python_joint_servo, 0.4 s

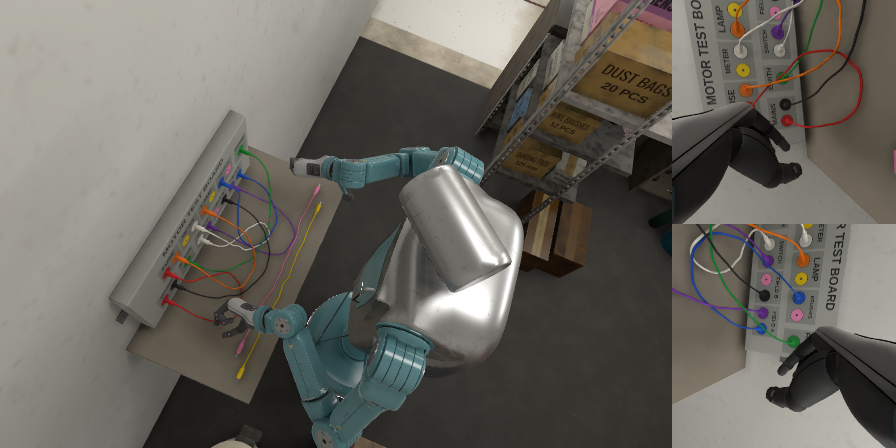R joints 16 34 -34 136 -10 -90 -5, 436 -253 204, 39 -61 -69, 86 51 3, 11, tips 15 28 124, 15 65 125, 7 43 74. L joints 4 31 -29 128 -19 -75 -4, 434 267 134, 39 62 -68, -87 50 -4, 12, tips 15 -28 124, 15 -65 125, 7 -44 74. Torso joints 419. Base. Camera 224 421 1346, 3 -42 -91, -92 -37 14
right.servo_j([0.285, 0.594, -0.589, 2.380, -0.179, -1.579, -0.089])
right.gripper.move(0.011)
right.move_thumb(0.015, 0.028, 0.124)
right.move_index(0.015, 0.065, 0.125)
right.move_middle(0.007, 0.043, 0.074)
left.servo_j([0.062, 0.544, -0.513, 2.236, -0.335, -1.300, -0.066])
left.gripper.move(0.012)
left.move_thumb(0.015, -0.028, 0.124)
left.move_index(0.015, -0.065, 0.125)
left.move_middle(0.007, -0.044, 0.074)
torso.move(0.419)
base.move(0.000, 0.000, 0.000)

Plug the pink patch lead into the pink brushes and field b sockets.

right.servo_j([0.127, 0.502, -0.650, 2.204, -0.487, -1.595, 0.170])
left.servo_j([-0.006, 0.375, -0.534, 2.113, -0.608, -1.424, 0.116])
left.move_index(0.015, -0.066, 0.125)
left.move_middle(0.007, -0.044, 0.073)
